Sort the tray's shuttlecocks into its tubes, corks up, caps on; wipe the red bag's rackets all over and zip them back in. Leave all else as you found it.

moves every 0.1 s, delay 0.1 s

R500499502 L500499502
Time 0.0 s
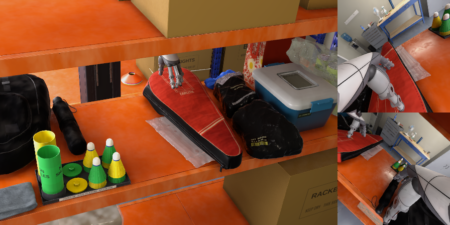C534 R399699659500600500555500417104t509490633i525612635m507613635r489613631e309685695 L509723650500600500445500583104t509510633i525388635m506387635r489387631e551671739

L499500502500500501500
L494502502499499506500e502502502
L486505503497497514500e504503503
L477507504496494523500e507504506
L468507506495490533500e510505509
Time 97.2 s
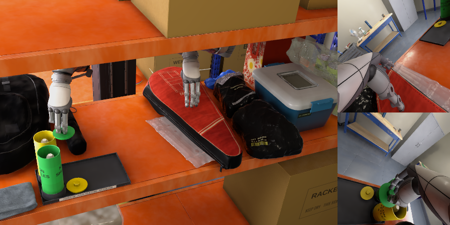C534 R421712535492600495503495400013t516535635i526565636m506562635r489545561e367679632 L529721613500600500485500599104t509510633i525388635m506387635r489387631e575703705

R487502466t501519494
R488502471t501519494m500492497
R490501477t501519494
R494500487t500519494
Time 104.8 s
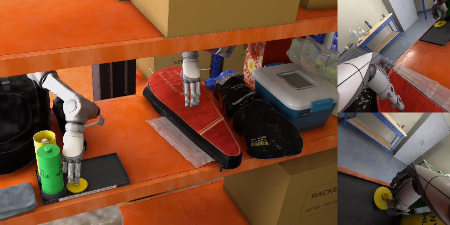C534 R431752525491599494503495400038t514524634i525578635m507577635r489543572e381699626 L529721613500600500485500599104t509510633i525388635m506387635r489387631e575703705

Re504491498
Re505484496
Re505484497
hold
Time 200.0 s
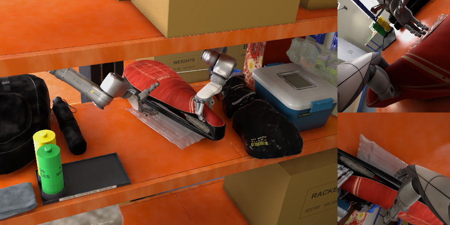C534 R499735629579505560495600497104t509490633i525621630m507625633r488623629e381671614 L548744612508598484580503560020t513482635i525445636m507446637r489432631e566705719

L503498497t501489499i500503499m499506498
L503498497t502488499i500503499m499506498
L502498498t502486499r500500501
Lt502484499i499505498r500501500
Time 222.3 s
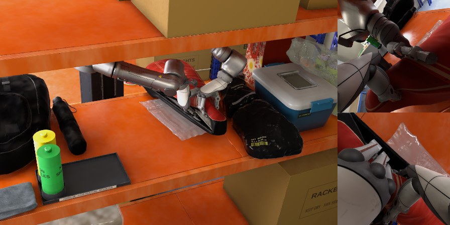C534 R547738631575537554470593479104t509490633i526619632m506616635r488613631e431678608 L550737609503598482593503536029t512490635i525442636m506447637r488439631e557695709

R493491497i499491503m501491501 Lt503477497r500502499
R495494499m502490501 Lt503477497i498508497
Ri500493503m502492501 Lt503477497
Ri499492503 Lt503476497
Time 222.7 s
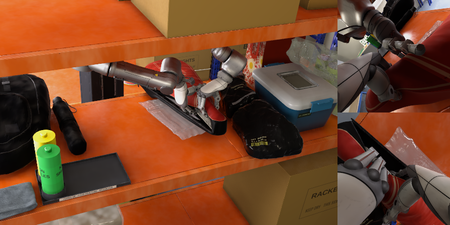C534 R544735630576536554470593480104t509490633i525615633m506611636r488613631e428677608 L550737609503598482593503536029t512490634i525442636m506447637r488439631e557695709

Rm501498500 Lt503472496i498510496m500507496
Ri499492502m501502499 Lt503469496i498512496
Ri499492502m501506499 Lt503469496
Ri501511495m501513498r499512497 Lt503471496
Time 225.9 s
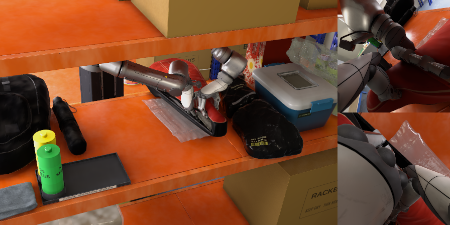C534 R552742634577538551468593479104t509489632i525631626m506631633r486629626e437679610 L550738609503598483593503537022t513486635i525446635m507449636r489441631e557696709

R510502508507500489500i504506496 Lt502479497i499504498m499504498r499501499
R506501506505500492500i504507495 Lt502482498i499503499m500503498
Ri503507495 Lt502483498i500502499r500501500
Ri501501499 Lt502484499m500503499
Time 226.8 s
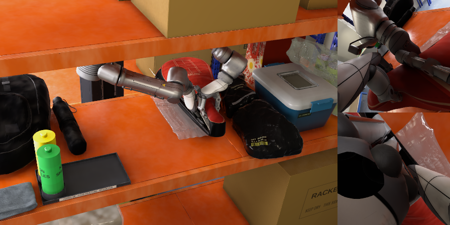C534 R556741636581524553479597488104t509488632i528638621m506630633r486629626e436687609 L550738609503598482593503536032t511493634i525442636m507447637r489437633e557696709

Rt509555504i501507494m500513494r499506497 Lt503473497
Rt515587490i500512489m499522489r498512493 Lt503474497m499505497
Rt518592473i501515485m499524486r496520486 Lt503474497i498506498
Rt515573466m499524482r496514490 Lt503474497
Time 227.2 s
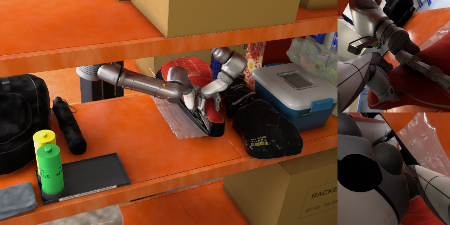C534 R556741636581524553480597488096t515530638i528643616m505640630r486636623e436687609 L550738609503598482593503536027t512490634i525445635m507448636r489439632e557696709

Rt511551467m500518485r496513489 Lt503475497
Rt508534476i501501498r497508492 Lt503476497
Rt505524484i500489509m500504496r497504495 Lt503476497
Rt505524483i498468516m500482508r498491505 Lt503476497
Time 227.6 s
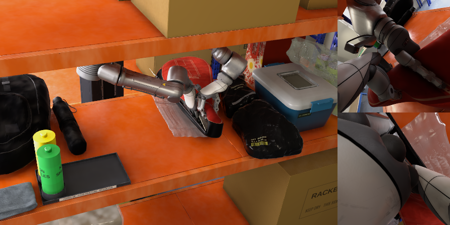C534 R556740637581523554481597488066t523574626i528655604m505657619r484650612e436687609 L550739609503598482593504535026t512488635i525444635m507448636r489439632e556696709

Rt504520486i497448512m500454509r500466512 Lt503476497
Rt505520486i498450502m500443500r501446505 Lt503476497
Ri499467496m500460494r502452497 Lt503476497
Rt505524485i500481498m500483494r502469490 Lt503475497
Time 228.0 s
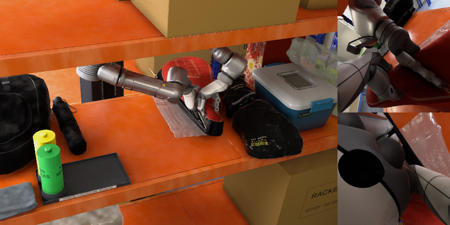C534 R556741636581523554480597487025t522569628i526610618m505610629r484615624e436687609 L550738609503598482593504535027t512490635i525444636m507448636r489439632e556696709

Rt507530481i500485498m500489496r501481492 Lt503475497
Rt508535476i500483497m500489495r501485494 Lt503475497
Rt509540472i500481496m501488494r500486495 Lt503475497
Rt510545466i500480495m501487493r500486495 Lt502479498i499506498m500503499r499502499
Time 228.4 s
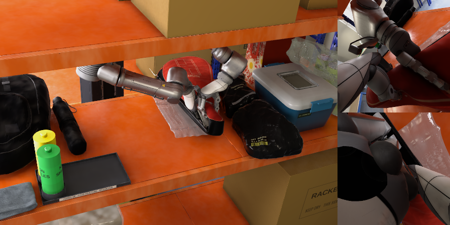C534 R556741636581523553481597487022t520561632i525600614m504597623r486591615e435687609 L550738609503598482593504536028t512490635i525443636m507449635r489440632e557696709

Rt512549460i500479495m501487493 Lt502482498i499505498m500502499
Rt512551457i499478496m501487493r501487495 Lt502483498i499505498
Ri499476495m501486493 Lt502483499r500501500
Ri499475495 Lt502483499i498507498
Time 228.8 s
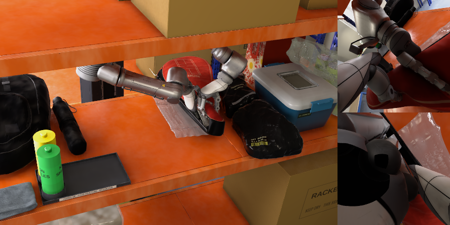C534 R556741636582523553481597488021t520560632i525598612m504596621r486585613e435687609 L550738609503598482593504536029t512490634i526440636m507448636r488439632e557696709

Ri499473495m502485493r500491497 Lt502480498i498510497m499505498r500503499
Rt509539474i499472494 Lt503476497i497512496m499506497r500504498
Rt499496501i500477497 Lt502477497
Rt495475505 Lt502480497i498510496
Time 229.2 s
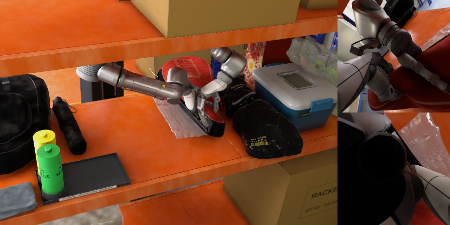C534 R556742636582523553481597488020t520558632i525596612m504594620r486582613e436688609 L550738609504598482593503536026t513486634i526441637m507448636r488439632e557696709

Rt495474504i500483497r500494497 Lt502482498i499509497m499504498
Rt495469502m501497497 Lt502481498r500502499
Rt494465498 Lt503476497i498511496r500503499
Rt495465495r500498498 Lt503470496i497515495m500507497
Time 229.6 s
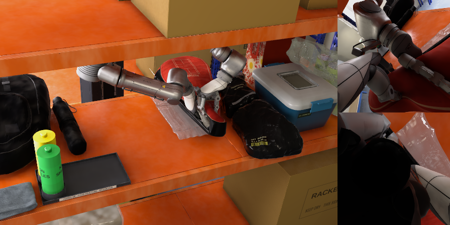C534 R556742636581523553480597488041t514526638i526583612m506582616r486577612e436688609 L550737609504598483593502537030t512489634i526439637m506447636r488439632e557695709

Lt503470495m500508496
Lt503470495r501505498
Lt503473496i497511495m499505497
Lt502476497i497510496r500504498
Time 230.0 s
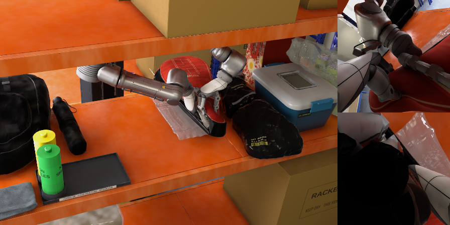C534 R556743636581523554480597489076t509491633i526583612m506582615r486577611e436688609 L550737609504598483593502537025t512487634i526442636m507449635r488439632e557695709

Lt502479498i497508497m499504498r500503499
Lt502480498i498507498
R499497502 Lt502482499i498507498m500503499
R497496501 Lt502482498
R494495500 Lt502483498i499508497
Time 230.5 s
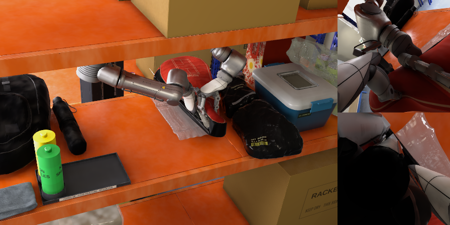C534 R556743636581523554480597489076t509490633i526582612m506582615r486577611e436689609 L550737609504598483593502537027t512488634i525441637m507448636r489438632e557695709

R492494499 Lt502483499i499508497
R491493498 Lt502481499i499509497
R491493498t499496499 Lt503476497i498512496m499506497r500504498
R492494498 Lt503470496i497515495m499507496r500505498
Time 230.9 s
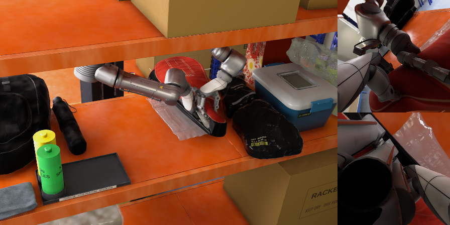C534 R554742635581522554481597489077t509490633i526583612m506583615r486577611e433688608 L549736609504598483593503537029t512489634i526439637m507447636r489438632e557695709

R494494499 Lt503471496
R496495499 L502502504499501501500t503473496
Lt502477497i497513495m499506497
Lt502480497i497511496m499505497r500503499
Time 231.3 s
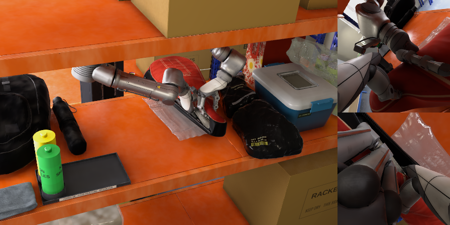C534 R552741635581522555481598489082t508485631i526584613m506584616r486577610e431688608 L549736609504599483593503537026t513486634i526440637m507448636r489439632e557695709

Lt502482498
Lt502483498i498510497m499505498
Lt502481498
Lt502479498i498512496m500506497
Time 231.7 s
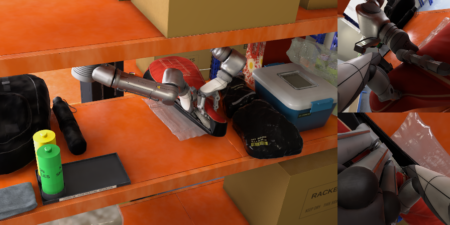C534 R552741634581522555481598488082t508485631i526584613m506584615r486577610e431688608 L549736609504599483593503537028t512487634i525439637m506447636r489439632e557695709

R497496502 Lt502479498r500504498
R494495507 Lt502480498
R491495512 L501502503t502480498
R490496515 Lt502480498r500503499
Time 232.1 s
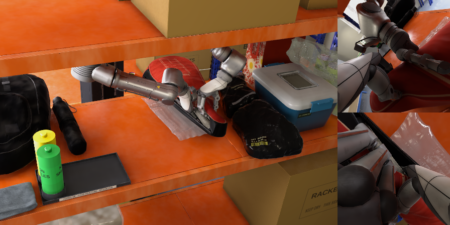C534 R551741635581522554481598488082t508485631i526584613m506583615r486577610e430688608 L549736609503599483593503537028t512487634i525439637m507447636r489439632e557695709

R490497516 Lt502480498r500502499
R490496517 Lt502479498
R489497517 Lt502480498i499509497
R490497517 Lt502480498
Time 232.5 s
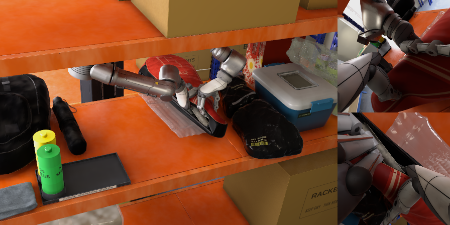C534 R548741640581522554481597488080t508485631i526582611m507581614r486576610e428685607 L549737609504598483593503537028t512488635i525442636m508445638r489439632e557695709

R490497517 Lt502480498
R491497517e499493500 Lt502480498m498508496
R491498514e499494500 Lt502481498i498507498r500502499
R494499510 Lt502481498m499507496
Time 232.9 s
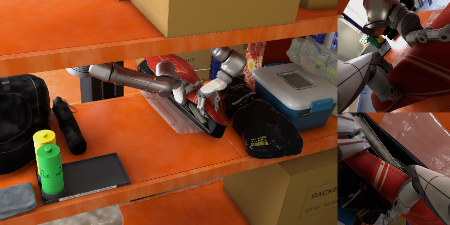C534 R545740646581522554481598488078t508486631i525579610m507581614r486576610e427683607 L549737609504599483593503537028t512488635i525443636m507445638r489439632e557696709

Lt502481498
Lt502482498
Lt502482499i499506498
R499498503500500500500 Lt502483499m499507497
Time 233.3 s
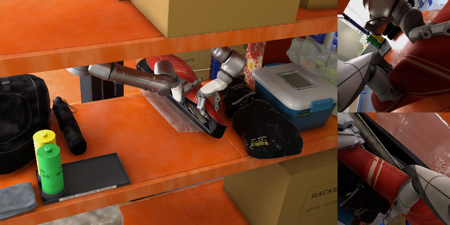C534 R544740648581522554481598488077t508486632i525577610m507580614r486576610e426682607 L550737609503598483593503537028t512488634i525443636m507445637r489439632e557695709

R498498503502500498500 Lt502483499
R497499502503501496500i500498500 Lt502484498i499505498
R497500501504501494500 Lt502484499
R497499500505500492500 Lt502485499m499506497
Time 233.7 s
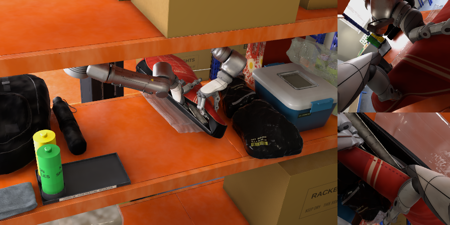C534 R543740648582517554486598490077t508486632i525577610m507580614r486576610e424684607 L550737609503598483593503537028t512488635i525442636m507445638r489439632e557695709

R496499500506500491500 Lt502482499i499507498m499507497
R496500500507501491500 Lt502479498i499508497m499507496
R496500501507501490500 Lt502478498i498509497m499508496
R496500501507500490500 Lt502479498i498509497
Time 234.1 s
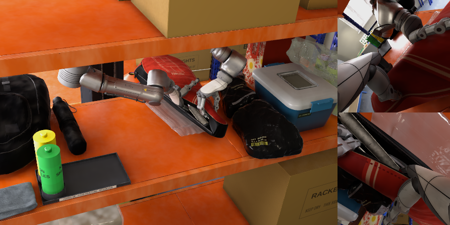C534 R542740647583502555498600498077t508486632i525578610m507580614r486576610e418694607 L550737609504598483593503537029t512489635i525442636m507445637r489439632e557695709

R496500500506500491500 Lt502479497
R497500500505501493500 Lt502480498
R498499500503501494500 Lt502480498
R498498501502501496500 Lt502479498
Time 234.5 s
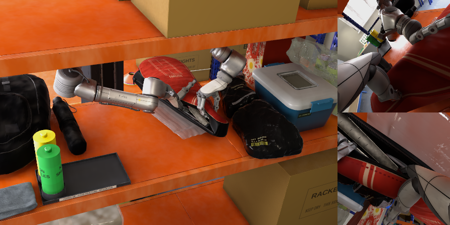C534 R541740647583490555509599505078t508486632i525579610m507581614r486576610e412706608 L550737609504598483593503537029t512488634i525441636m507445638r489439632e557695709

Lt503476497i498511496
Lt503476497
R499499502501500499500 Lt502477497
Lt502477497
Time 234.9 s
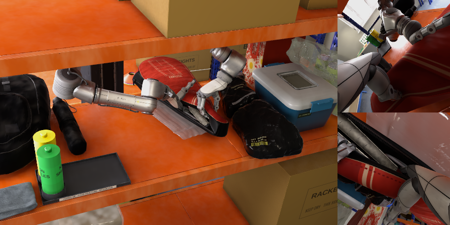C534 R541740647583487555512599505078t508486632i525579611m507581614r486576610e411708609 L550737609504598483593502537028t512487634i525442636m507445638r489439632e557695709

Lt502477497
Lt502478497
Lt502478497
Lt502478497
Lt502478497
Lt502478497
Lt502478497
Lt502478497
Lt502478497
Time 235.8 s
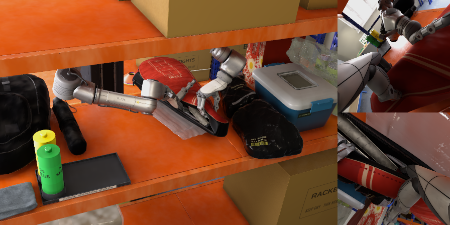C534 R541740647582487555512599506078t508486632i525579610m507581614r486576610e411709609 L550737609504598483593502537028t512487634i525442636m507444638r489439632e557695709

Lt502478497
Lt502478497
Lt502477497
Lt502477497
Lt502477497
Lt502478497
Lt502478497
Lt502478497
Lt502478497
Lt502477497
Lt502477497
Lt502477497
Lt502478497
Lt502478497
Lt502478497
Lt502478497
Lt502477497
